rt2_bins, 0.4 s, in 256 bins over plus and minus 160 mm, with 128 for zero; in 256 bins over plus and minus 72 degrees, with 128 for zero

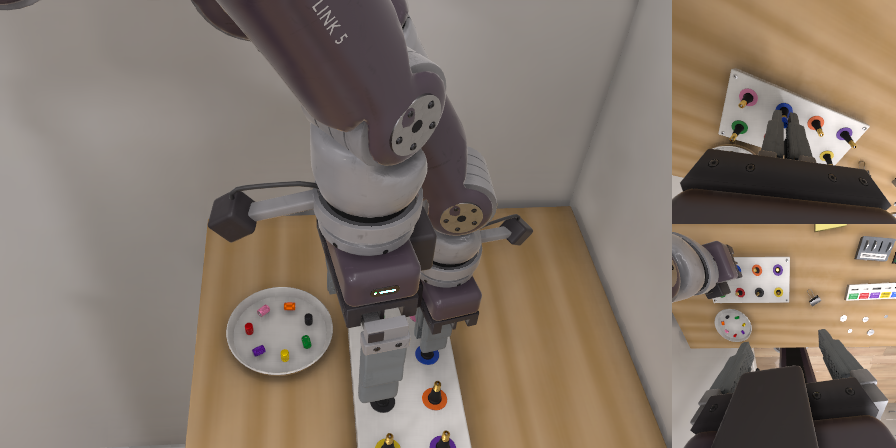R 414 -10 258, 0 0 -100, 0 -100 0, 94. L 531 101 57, 0 0 -100, 3 -100 0, 9. Camera 318 -321 718, 16 67 -72, 97 -23 0

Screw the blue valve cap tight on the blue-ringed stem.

0 128 128 128 128 128 128 0 128 128 128 128 128 189 189
